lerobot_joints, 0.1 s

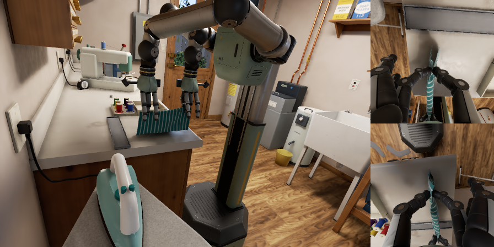R joints 107 -6 -105 102 -70 13 109, 391 102 121, 0 0 -100, 2 100 0, 0, tips 0 -12 145, 23 78 145, 0 5 147, -23 87 141. L joints 106 19 -114 87 -72 16 -113, 575 103 120, 0 -1 -100, -1 -100 1, 0, tips 0 9 145, 23 -78 145, 0 -8 146, -23 -78 145. Torso joints 823. Base. Camera 771 838 391, -43 -82 -38, -90 42 12
{"right_j1.pos": 107.4, "right_j2.pos": -5.7, "right_j3.pos": -104.9, "right_j4.pos": 102.3, "right_j5.pos": -70.4, "right_j6.pos": 13.0, "right_j7.pos": 109.1, "right_grip.pos": 0, "right_thumb_x.pos": 0.0, "right_thumb_y.pos": -12.0, "right_thumb_z.pos": 144.6, "right_index_x.pos": 23.0, "right_index_y.pos": 78.2, "right_index_z.pos": 144.6, "right_middle_x.pos": 0.0, "right_middle_y.pos": 4.9, "right_middle_z.pos": 146.6, "right_ring_x.pos": -23.0, "right_ring_y.pos": 86.8, "right_ring_z.pos": 141.5, "left_j1.pos": 105.9, "left_j2.pos": 18.9, "left_j3.pos": -113.8, "left_j4.pos": 87.0, "left_j5.pos": -71.8, "left_j6.pos": 16.0, "left_j7.pos": -112.7, "left_grip.pos": 0, "left_thumb_x.pos": 0.0, "left_thumb_y.pos": 8.9, "left_thumb_z.pos": 144.8, "left_index_x.pos": 23.0, "left_index_y.pos": -77.6, "left_index_z.pos": 144.9, "left_middle_x.pos": 0.0, "left_middle_y.pos": -8.1, "left_middle_z.pos": 145.6, "left_ring_x.pos": -23.0, "left_ring_y.pos": -77.8, "left_ring_z.pos": 145.4, "t1.pos": 823.0, "forward.pos": 0.0, "left.pos": 0.0, "turn_left.pos": 0.0}

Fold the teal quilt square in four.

{"right_j1.pos": 108.0, "right_j2.pos": -6.2, "right_j3.pos": -105.3, "right_j4.pos": 101.8, "right_j5.pos": -69.6, "right_j6.pos": 13.5, "right_j7.pos": 109.1, "right_grip.pos": 0, "right_thumb_x.pos": 0.0, "right_thumb_y.pos": 14.7, "right_thumb_z.pos": 129.0, "right_index_x.pos": 23.0, "right_index_y.pos": 78.2, "right_index_z.pos": 144.4, "right_middle_x.pos": 0.0, "right_middle_y.pos": -34.9, "right_middle_z.pos": 116.9, "right_ring_x.pos": -23.0, "right_ring_y.pos": 89.4, "right_ring_z.pos": 139.9, "left_j1.pos": 106.6, "left_j2.pos": 18.7, "left_j3.pos": -114.8, "left_j4.pos": 87.0, "left_j5.pos": -71.2, "left_j6.pos": 16.9, "left_j7.pos": -112.8, "left_grip.pos": 0, "left_thumb_x.pos": 0.0, "left_thumb_y.pos": -17.7, "left_thumb_z.pos": 128.1, "left_index_x.pos": 23.0, "left_index_y.pos": -78.1, "left_index_z.pos": 144.9, "left_middle_x.pos": 0.0, "left_middle_y.pos": 29.8, "left_middle_z.pos": 119.2, "left_ring_x.pos": -23.0, "left_ring_y.pos": -77.7, "left_ring_z.pos": 145.4, "t1.pos": 823.8, "forward.pos": 0.0, "left.pos": 0.0, "turn_left.pos": 0.0}
